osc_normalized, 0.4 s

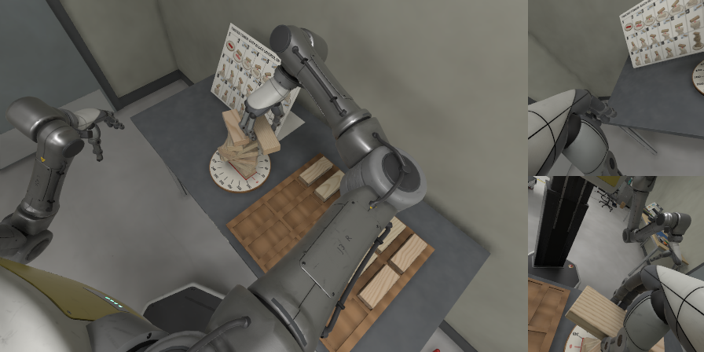R 629 -97 1017, -1 0 -100, -68 73 1, 45, tips 13 19 134, 25 80 136, 7 80 136, -11 47 60. L 476 336 949, -1 0 -100, -97 -26 1, 104, tips 9 10 133, 25 -112 135, 6 -113 135, -11 -113 131. Base. Camera 175 -276 1587, 48 19 -86, 37 -93 1

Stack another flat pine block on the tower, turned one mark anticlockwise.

[0.179, 0.491, -0.037, -0.007, -0.002, 0.380, 0.42, 0.000, 0.012, -0.003, 0.000, 0.000, 0.000, 0.000, 0.000, 0.000, 0.000, 0.000, 0.000, 0.001, 0.004, -0.002, 0.000, 0.000, 0.000, -1.00, 0.000, 0.000, 0.000, 0.000, 0.000, 0.000, 0.000, 0.000, 0.000, 0.000, 0.000, 0.000, 0.000, 0.000, 0.000]
